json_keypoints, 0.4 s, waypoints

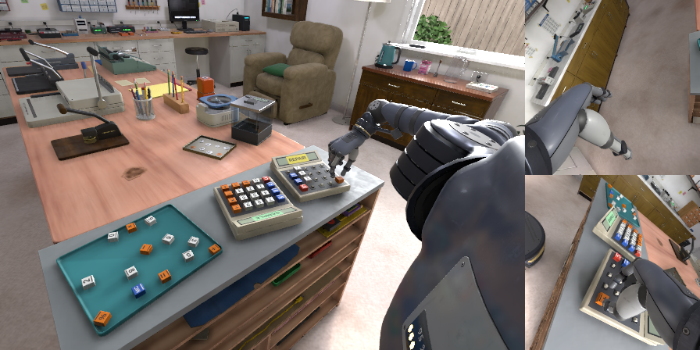R 130 -667 62, 4 2 -100, 83 56 4, 12, tips 15 28 124, 15 67 125, 7 44 66, -10 42 58, -22 41 52. L 503 197 294, 0 0 -100, -100 0 0, 96, tips 15 12 123, 21 -106 124, 4 -106 125, -13 -107 122, -28 -104 102. Base. Camera 255 123 534, 13 -83 -55, -98 -19 6
{"right": {"points": [125.7, -669.8, 182.3, 116.6, -675.8, 61.7, 143.3, -657.8, 63.1], "thumb": [14.8, 27.9, 123.9], "index": [15.1, 66.7, 124.9], "middle": [6.9, 43.5, 66.4], "ring": [-10.1, 41.9, 57.9], "little": [-22.1, 40.9, 52.0]}, "left": {"points": [503.3, 197.1, 413.8, 445.3, 197.1, 293.8, 561.3, 197.0, 293.7], "thumb": [15.1, 12.0, 123.1], "index": [21.1, -105.7, 124.2], "middle": [4.0, -106.2, 125.3], "ring": [-12.5, -106.9, 121.5], "little": [-28.1, -104.4, 102.2]}, "base": [0.0, 0.0, 0.000]}

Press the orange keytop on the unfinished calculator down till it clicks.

{"right": {"points": [137.9, -662.5, 184.9, 129.1, -668.2, 62.7, 170.6, -640.4, 68.8], "thumb": [14.8, 15.4, 123.9], "index": [15.1, 77.9, 124.9], "middle": [5.7, 43.8, 73.4], "ring": [-10.1, 39.2, 64.3], "little": [-21.0, 39.6, 59.2]}, "left": {"points": [503.4, 197.1, 413.7, 445.4, 197.1, 293.7, 561.4, 197.0, 293.7]}, "base": [0.1, 0.0, 0.000]}
